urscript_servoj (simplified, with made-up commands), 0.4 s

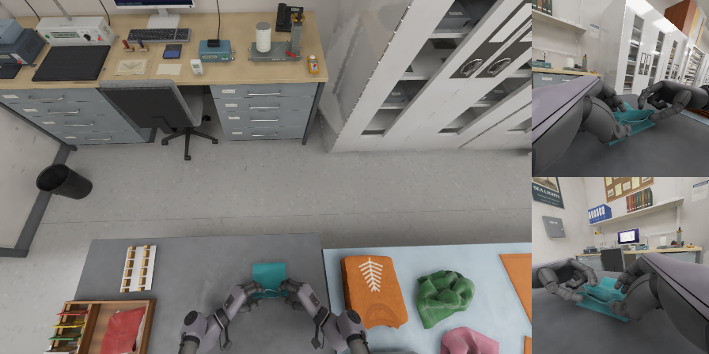R joints -38 6 85 118 -50 -90, 139 -63 837, 16 79 -60, 91 12 41, 23, tips 15 28 124, 22 66 125, 5 66 126, -11 40 66, -27 37 59. L joints -36 1 83 110 -54 -87, 132 22 836, 9 -82 -56, -89 19 -41, 23, tips 15 -27 125, 22 -66 125, 5 -65 125, -11 -40 66, -27 -37 60. Torso joints 642. Base. Camera 220 -2 1732, 41 -1 -91, -3 -100 0
right: servoj([-0.6662, 0.0972, 1.4884, 2.0543, -0.8682, -1.5763])
right: rq_move(193)
right: set_thumb([0.015, 0.028, 0.124])
right: set_index([0.022, 0.066, 0.125])
right: set_middle([0.005, 0.066, 0.126])
right: set_ring([-0.011, 0.040, 0.066])
right: set_little([-0.027, 0.037, 0.059])
left: servoj([-0.6288, 0.0155, 1.4558, 1.9134, -0.9491, -1.5235])
left: rq_move(193)
left: set_thumb([0.015, -0.027, 0.125])
left: set_index([0.022, -0.066, 0.125])
left: set_middle([0.005, -0.065, 0.125])
left: set_ring([-0.011, -0.040, 0.066])
left: set_little([-0.027, -0.037, 0.060])
set_torso([0.642])
set_base([0.000, 0.000, 0.0000])

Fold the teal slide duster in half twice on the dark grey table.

right: servoj([-0.6863, 0.0980, 1.5064, 2.0399, -0.8561, -1.5618])
right: set_thumb([0.015, 0.027, 0.124])
right: set_index([0.022, 0.065, 0.125])
right: set_ring([-0.012, 0.040, 0.066])
right: set_little([-0.027, 0.038, 0.059])
left: servoj([-0.6486, 0.0149, 1.4695, 1.9062, -0.9333, -1.5149])
left: rq_move(192)
